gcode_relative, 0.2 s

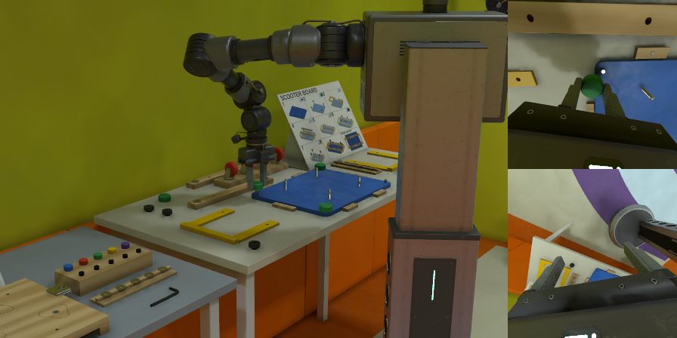R 462 -259 342, 0 0 -100, -100 -5 0, 110. L 308 476 58, 0 0 -100, 65 -76 0, 38. Base. Camera -1859 338 727, 96 6 -28, 7 -100 0

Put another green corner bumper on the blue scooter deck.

T2 G91 G1 X-0.5 Y-0.7 Z-2.3 A-0.1 B0.0 C0.2 S28.8
